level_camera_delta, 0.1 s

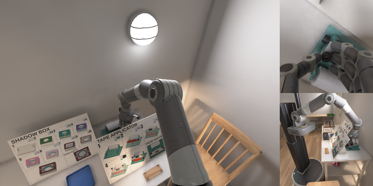R -87 842 633, 0 100 0, -50 0 -86, 22, tips 0 -23 176, 30 17 178, 0 22 178, -30 18 178. Base. Camera 937, 0 64 77, 100 0 0

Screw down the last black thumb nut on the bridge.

R500500500500507500483t500516494i500496499m500490497r500496498 B500500500
